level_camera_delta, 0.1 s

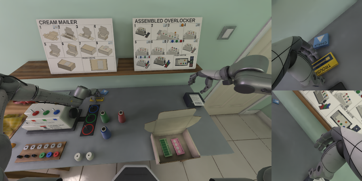R 361 398 410, -4 100 6, -47 -7 88, 60, tips 12 13 134, 25 89 135, 7 89 136, -11 90 131. L -347 675 547, 0 100 0, 0 0 -100, 51, tips 13 -17 134, 25 -84 135, 6 -85 135, -12 -85 132. Base. Head 0 46. Camera 1452, 0 72 69, 100 0 0

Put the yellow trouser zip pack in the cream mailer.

R500500500500500500501t500500500i500500500m500500500r500500500 L500500500500500500487t501492500i500508500m500508500r500509500 B500500500
